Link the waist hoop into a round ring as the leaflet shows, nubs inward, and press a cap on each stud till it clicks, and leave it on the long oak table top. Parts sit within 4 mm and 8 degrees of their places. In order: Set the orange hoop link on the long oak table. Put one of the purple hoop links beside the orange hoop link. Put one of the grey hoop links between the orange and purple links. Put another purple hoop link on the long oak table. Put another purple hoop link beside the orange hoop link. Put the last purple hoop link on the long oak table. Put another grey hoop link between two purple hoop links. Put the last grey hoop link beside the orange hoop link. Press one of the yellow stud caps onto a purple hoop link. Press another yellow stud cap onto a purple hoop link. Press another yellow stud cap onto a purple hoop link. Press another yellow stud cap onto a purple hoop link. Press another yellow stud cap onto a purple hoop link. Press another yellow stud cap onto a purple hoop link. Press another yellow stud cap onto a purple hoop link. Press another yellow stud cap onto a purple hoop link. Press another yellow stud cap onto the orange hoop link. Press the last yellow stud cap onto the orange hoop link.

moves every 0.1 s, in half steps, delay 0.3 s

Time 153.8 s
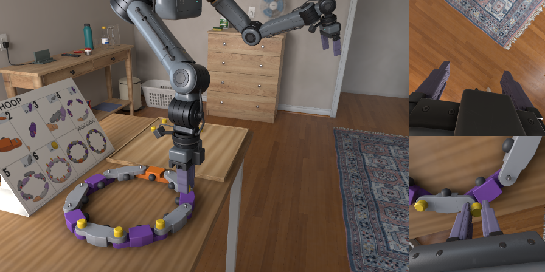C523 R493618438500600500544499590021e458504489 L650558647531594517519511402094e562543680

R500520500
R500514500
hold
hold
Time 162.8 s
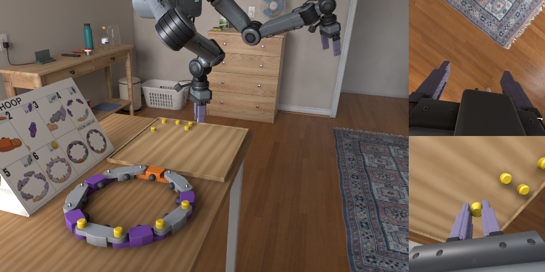C523 R499617567500600500460500592021e480520500 L650558647531594517518511402094e562543680

R492498373499492499500e411450477
R492498373499492499500
R491498374500492500500
R492498373500492500500
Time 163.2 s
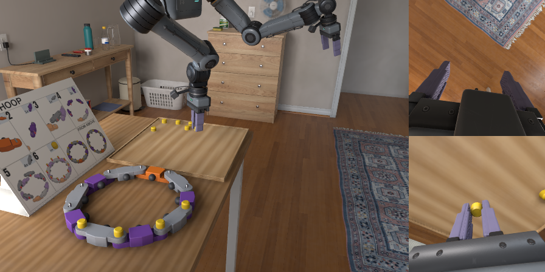C523 R498616540500600500455500589021e459507489 L650558647531594517518511402094e562543680

R492500373500492500500
R492500373500492500500
R492500373499492499500
R494500374497492500500
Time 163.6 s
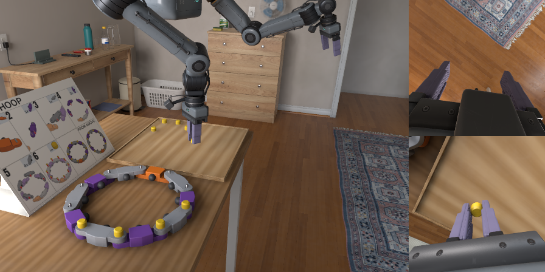C523 R496616511500600500449500586021e443499487 L650558647531594517518511402094e562543680

R494502377499492501500e510494498
R495506390500492500500e523498497
R496510407499494499500
R495512434497496500500
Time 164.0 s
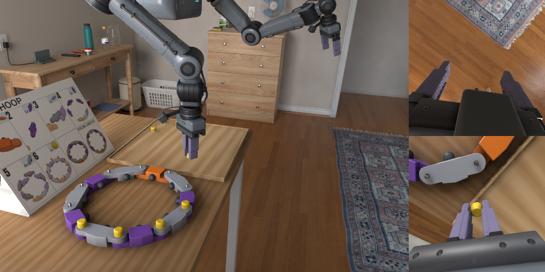C523 R494616483500600500444500583021e439496488 L650558647531594517518511402094e562543680

R496514458499498501500
R498518479500498500500
R500522494
R499520501
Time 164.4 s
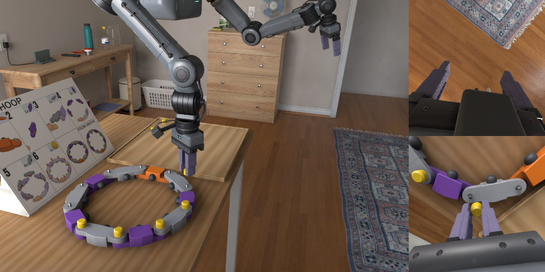C523 R493618462500600500440500580021e444497487 L650558647531594517519511402094e563543680

R501512501
hold
hold
hold
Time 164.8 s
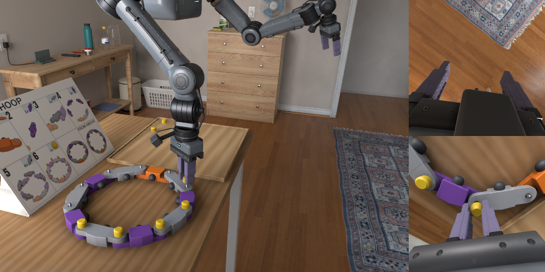C523 R492622460500600500439500580021e447500487 L650558647531594517519511402094e563543680

R500502500
R500504500
R500506500
R500508500
R500510500
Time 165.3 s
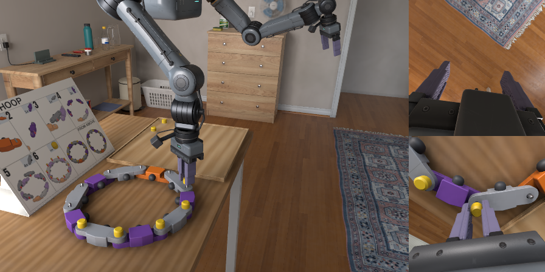C523 R493623460500600500439500580021e447500487 L650558647531594517519511402094e563543680

R500510500
R500510500
R500512500
R500512500
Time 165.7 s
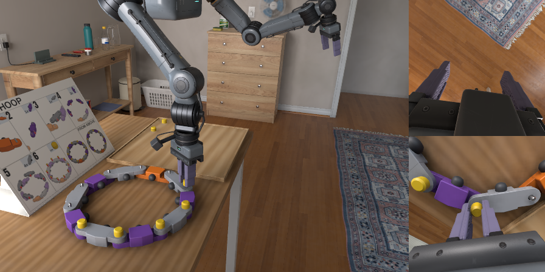C523 R493624460500600500439500580021e448501487 L650558647531594517519511402094e563543680

R499512501
R500500500
hold
hold
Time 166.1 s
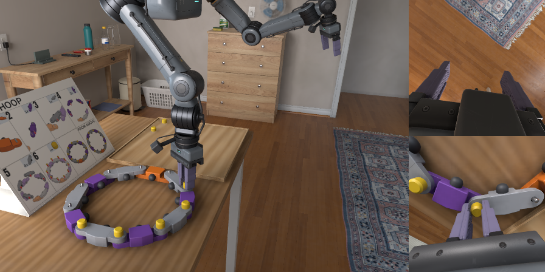C523 R493626460500600500439500580021e449502488 L650558647531594517519511402094e562543680

hold
hold
hold
R500500500500500500513
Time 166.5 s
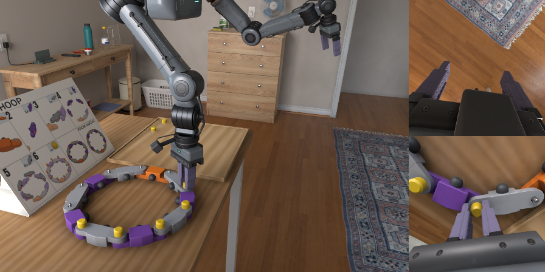C523 R493626460500600500439500580021e449502488 L650558647531594517519511402094e563543680

hold
hold
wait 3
R500498500
R500480500
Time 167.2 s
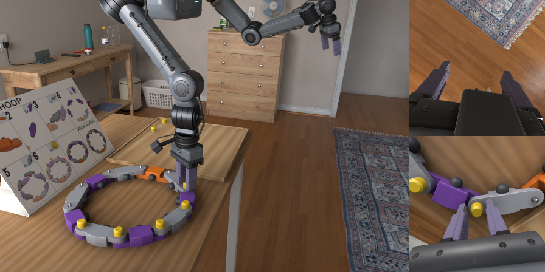C523 R493626460500600500439500580034e449502488 L650558647531594517519511402094e563543680

R500460503
R499460521500498500500
R498470545501494501500
R497482575501492501500
R499490596500490500500
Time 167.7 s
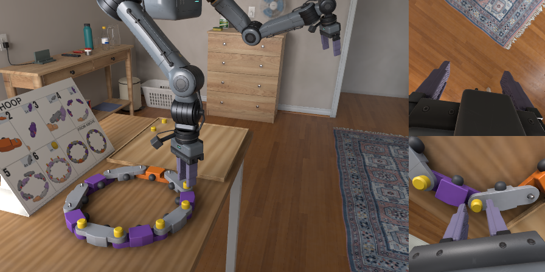C523 R493622460500600500439500580034e446500487 L650558647531594517519511402094e563543680

R498496612500488500500
R496498619500486500500
R498500623500486500500
R498502623500486500500e510504498
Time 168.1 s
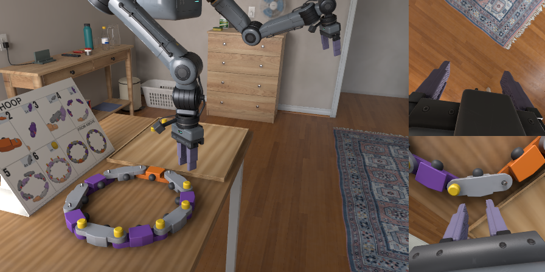C523 R492617475500600500435500576034e439496487 L650558647531594517518511402094e563543680

R496502625503486500500e524508498
R498500623503486500500
R496500622500486500500
R495500623500486500500
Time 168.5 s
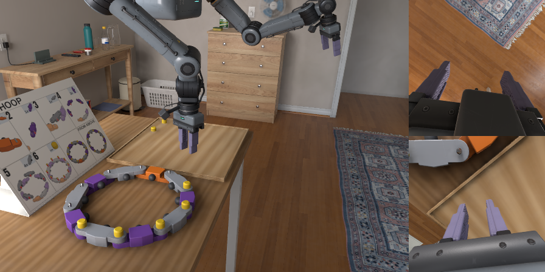C523 R492617502500600499427501569034e438497488 L650558647531594517519511402094e563543680

R496500625501486501500
R498500623501486501500
R499500622500486500500e595552523
R498500623500486500500e609558536
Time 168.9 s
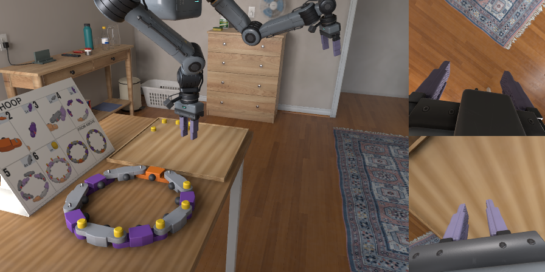C523 R491617533500600500419500559034e451505488 L650558647531594517519511402094e563543680

R498500623500486500500e615564553
R496500622500486500500e617568572
R496502613500488500500e609564583
R496504602501490501500e595556589
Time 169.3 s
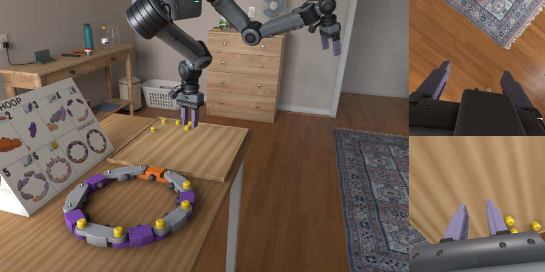C523 R491616557500600500414500551034e468514493 L650558647531594517519511402094e563543680

R498510582501490501500e583532581
R498516562500492500500e568520571
R499516541e540514550
R498512525500498500500e516514529
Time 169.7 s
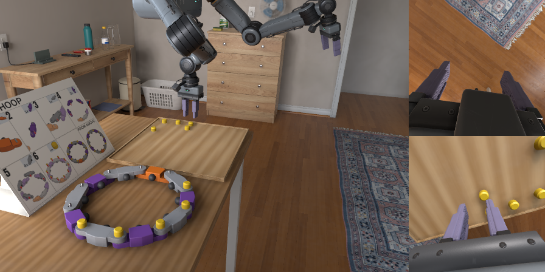C523 R490617585500600501409500542034e496529515 L650558647531594517519511402094e563543680

R499506513e504508513
Re500504503
hold
hold
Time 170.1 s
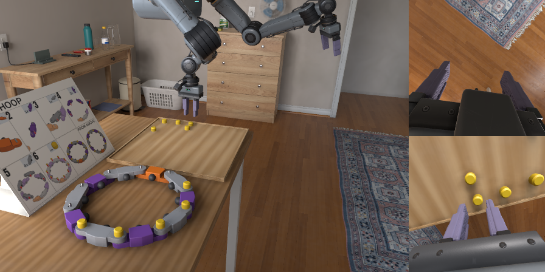C523 R490620593500600500408500539034e502532522 L650558647531594517519511402094e563543680

R500514497
R500530497
R499538499
R500540500
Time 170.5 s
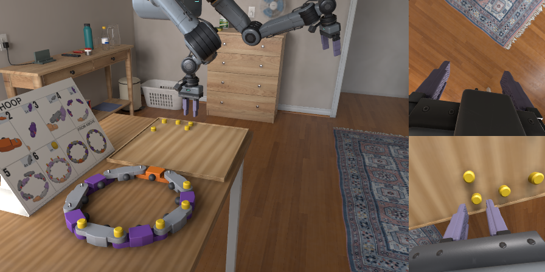C523 R490621594500600500408500539034e501533522 L650558647531594517519511402094e563543680

R501532499
R499520499
R499510499
R500504500
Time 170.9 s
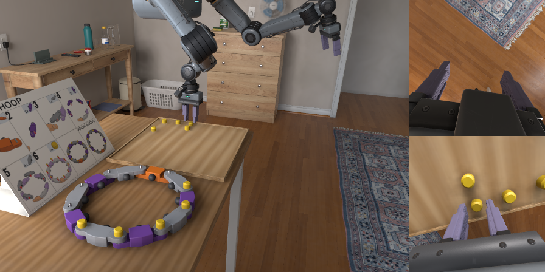C523 R490629593500600500408500539034e498535522 L650558647531594517519511402094e563543680

hold
R501500501500500500466
hold
hold
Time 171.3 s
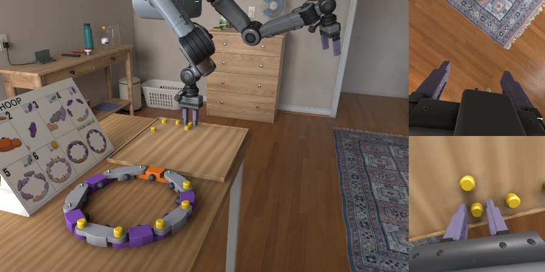C523 R490631593500600500408500539034e497536521 L650558647531594517519511402094e563543680

hold
hold
hold
hold
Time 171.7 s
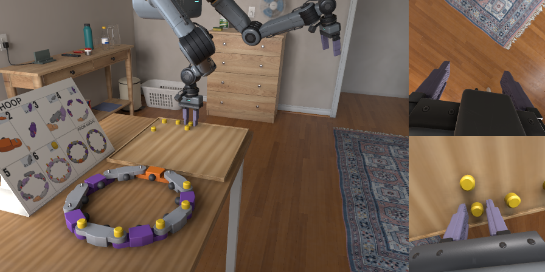C523 R490631593500600500408500539021e497536522 L650558647531594517519511402094e563543680

hold
R500484500
R500466500
R499452499
R499446496e521478501
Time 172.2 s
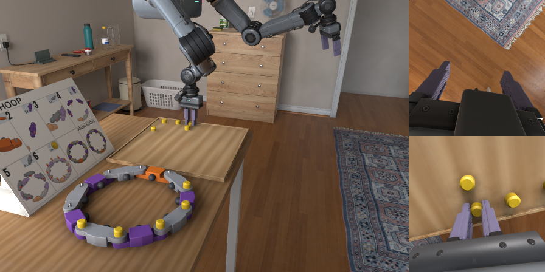C523 R490631593500600500408500539021e497536522 L650558647531594517519511402094e563543680

R493456479
R481472456
R468482433
R459488416
